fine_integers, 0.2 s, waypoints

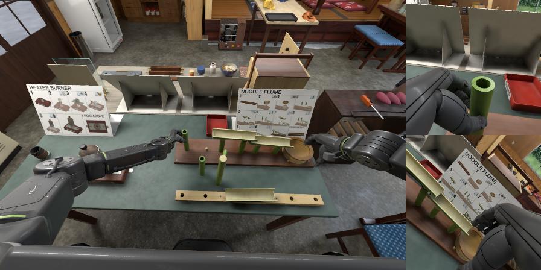R 423 -370 290, 0 0 -100, 100 1 0, 72, tips 13 -3 105, 18 81 106, 3 82 106, -11 82 102, -23 82 89. L 602 108 118, 30 -62 -72, -91 -42 -1, 20, tips 12 -22 104, 17 -55 105, 3 -54 105, -11 -49 102, -23 -50 92. Base. Camera 128 1 769, 60 2 -80, 3 -100 0
42331,-36973,28954,-22082,-22320,-41,7208,1284,-308,10470,1769,8135,10551,324,8185,10553,-1064,8234,10241,-2326,8203,8884,60189,10781,11810,21894,-14011,8922,1963,1225,-2210,10409,1743,-5474,10543,265,-5394,10486,-1054,-4879,10213,-2315,-4991,9176,0,0,0

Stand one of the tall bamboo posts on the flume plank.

42329,-36958,28957,-22085,-22325,-35,7204,1288,-332,10471,1772,8178,10555,325,8169,10553,-1067,8217,10243,-2314,8191,8878,60194,10702,11040,21904,-14014,8932,431,1377,-4309,9714,1678,-4116,10095,404,-4641,10240,-1054,-4874,10215,-2318,-4986,9177,6,-11,0
